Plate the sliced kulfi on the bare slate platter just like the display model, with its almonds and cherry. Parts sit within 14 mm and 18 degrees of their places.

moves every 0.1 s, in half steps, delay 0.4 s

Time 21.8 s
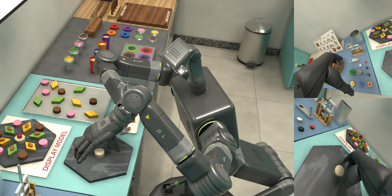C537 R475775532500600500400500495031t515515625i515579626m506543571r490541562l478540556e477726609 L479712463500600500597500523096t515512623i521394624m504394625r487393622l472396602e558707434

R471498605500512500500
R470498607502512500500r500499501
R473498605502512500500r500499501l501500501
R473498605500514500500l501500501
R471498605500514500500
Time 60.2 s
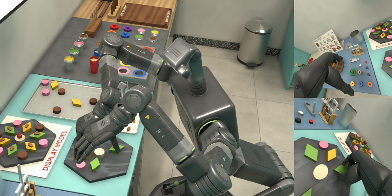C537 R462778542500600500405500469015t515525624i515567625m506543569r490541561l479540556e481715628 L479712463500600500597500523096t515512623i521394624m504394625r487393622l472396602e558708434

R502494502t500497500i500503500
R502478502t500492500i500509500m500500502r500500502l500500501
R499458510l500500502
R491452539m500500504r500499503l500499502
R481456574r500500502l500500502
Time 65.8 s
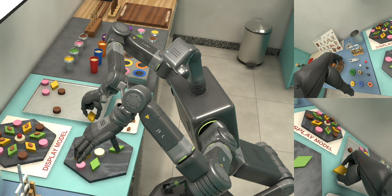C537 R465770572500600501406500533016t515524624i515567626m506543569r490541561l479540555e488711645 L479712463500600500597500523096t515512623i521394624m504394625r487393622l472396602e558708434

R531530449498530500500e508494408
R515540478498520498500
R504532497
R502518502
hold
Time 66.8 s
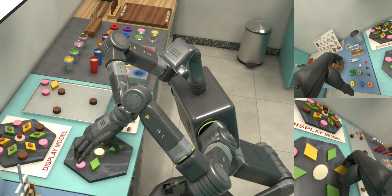C537 R478778548501600500426500567016t515524624i515566626m506543569r490541561l479540555e486700603 L479712463500600500597500523096t515512623i521394624m504394625r487393622l472396602e558708434

hold
R499498504
Rt499504499i501495498m500501499
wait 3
R502502502t501503500i501497500
R502504502t500501500i500499500
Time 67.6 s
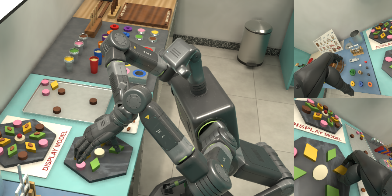C537 R478778548501600500425501567016t515524624i515566625m506544568r490541561l479540555e486701603 L479712463500600500597500523096t515512623i521394624m504394625r487393622l472396602e558708434

Rt500499500i500501500
Rt500499500
Rt500498500i500502500
R502496502t500497500i500503500
R502480502t500494500i500507500m500500501r500500501l500500501
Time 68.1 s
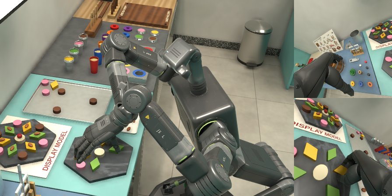C537 R478779548501600500425501567017t514523625i515566625m506544568r490541561l479540555e486701603 L479712463500600500597500523096t515512623i521394624m504394625r487393622l472396602e558708434

R499460508t501491500i500511500m500499503r500500502l500500502
R493452537500494502500t501494500m500499505r500499503
R485456571500488502500r500499503l500500502
R480472594500484500500m500500503r500500502
R477488606500484500500r500500502l500500501e513498621
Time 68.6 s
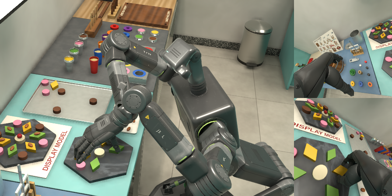C537 R478777548501600500425501567024t514519624i515572625m506544569r490541561l479540555e486700603 L479712463500600500597500523096t515512623i521394624m504394625r487393622l472396602e558708434

R476498610500482500500e520508626
R474498612500482500500l500499501e530518631
R476498612502482500500
R476498610500482500500
R476498610500482500500l501500501
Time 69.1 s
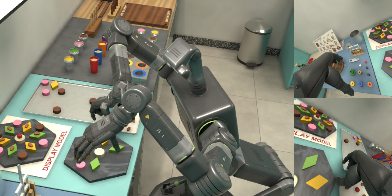C537 R473770569500600500418500558032t515514624i515579625m506543574r490540565l478540558e489697626 L479712463500600500597500523096t515512623i521394624m504394625r487393622l472396602e558708434

R474500610500482500500l501500501
R477500606502484500500e567578609
R478504598502484500500
R484514577502482500500
R490520551500484502500
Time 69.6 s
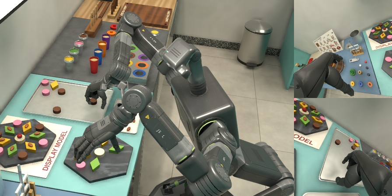C537 R466770597501600499410501543032t515514624i515579625m506543574r490540566l478539559e500705660 L479712463500600500597500523096t515512623i521394624m504394625r487393622l472396602e558708434

R495518526500490502500
R499512510e507520509
R502504500e498514504
Re498506502
R502496500500500500500
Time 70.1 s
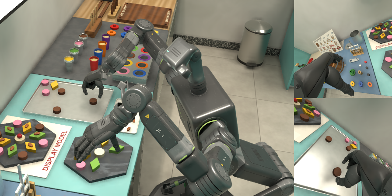C537 R462773617500600499404500530032t515514624i515579625m506543574r490540566l479539560e517723682 L479712463500600500597500523096t515512623i521394624m504394625r487393622l472396602e558708434

hold
hold
R502516498t500505500i500495500
R502534498
R502538498t500505500i500495500
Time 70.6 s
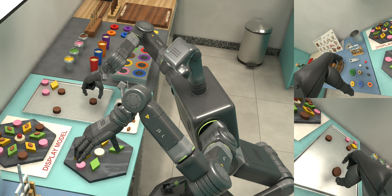C537 R462774617500600500404500529032t515514624i515579625m506543574r490540566l479539560e518726683 L479712463500600500597500523096t515512623i521394624m504394625r487393622l472396602e558708434

R502528500t500504500i500495500
R502514500t500504500i500495500
Rt500504500i500495500
Rt500504500i500495500
R502494500t500505500i500495500
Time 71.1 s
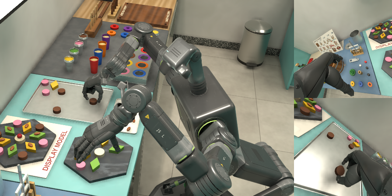C537 R462780617500600500404500529025t515519625i515574625m506543574r490540566l479539560e517728683 L479712463500600500597500523096t515512623i521394624m504394625r487393622l472396602e558708434

R502478500t500503499i500497499
R505458495t500504499i500496499m500500498r500500498l500500498
R513444473500506500500t500506499i500494499m500500497r500500497
R523440448500510500500m500500497l500500497e457444458
R534458424500512500500m500500497r500500497e440430436
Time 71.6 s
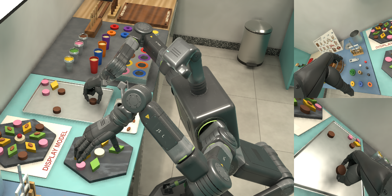C537 R462781617500600500404500529019t515522625i515569626m507543574r490540566l479539560e517728683 L479712463500600500597500523096t515512623i521394624m504394625r487393622l472396602e558708434

R542480410502512500500
R545494403500514500500m500500498r500501498l500501498
R543498401500514500500
R545498403500514498500e436446381
R545498403500512498500
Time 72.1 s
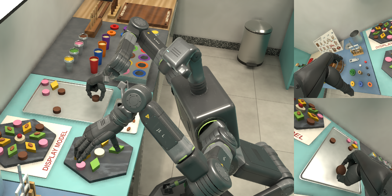C537 R467770605500600500406500535018t515523625i515569626m507543570r490540562l478539556e510718676 L479712463500600500597500523096t515512623i521394624m504394625r487393622l472396602e558708434

R545496403498512500500e460460372
R545498403498512500500e479450366
R544498405498514500500e492452368
R544500405500514500500e494472370
R542510410500512500500e493494378
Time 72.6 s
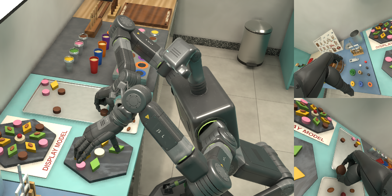C537 R478770580500600501411500546018t515523625i515569626m507543569r490541561l478541555e492704647 L479712463500600500597500523096t515512623i521394624m504394625r487393622l472396602e558708434

R534520422498512500500e497506395
R525532449498510500500
R513538475
R505528495498502500500
R502516500
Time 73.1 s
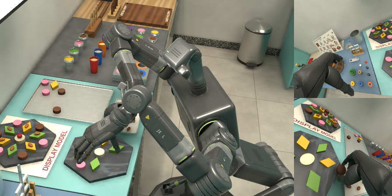C537 R488771555500600501417499556018t515523625i515569626m507543569r490541561l478541555e489695613 L479712462500600500597500523096t515512623i521394624m504394625r487393622l472396602e558708434

hold
hold
hold
hold
R499502504t500504499i501495499
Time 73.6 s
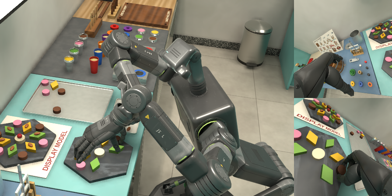C537 R491778550500600500420500560018t515523625i515569626m507543569r490541561l478541555e487699602 L479712463500600500597500523096t515512623i521394624m504394625r487393622l472396602e558708434

R500504502t500501500i500498500
R502504502t500499500i500501500
Rt500499500i500502500
R502498502t500498500i500502500
R502494502t500498500i500503500
R502476502t500495500i500506500m500500501r500500501l500500501
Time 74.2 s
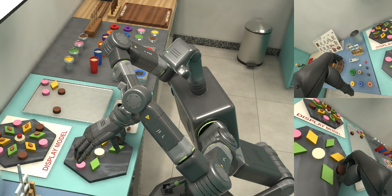C537 R491779550500600500420500560019t515523625i515569626m507543569r490541561l478541555e487699602 L479712463500600500597500523096t515512623i521394624m504394625r487393622l472396602e558708434

R495458507t500495500i500507500m500500503r500500502l500500502
R474452531500506500500m500500504
R450460558500512500500i500502500m500500504r500500502l500500502e511474570
R433474580500516500500r500500502e518472583
R426488587500516500500r500500502e511490586
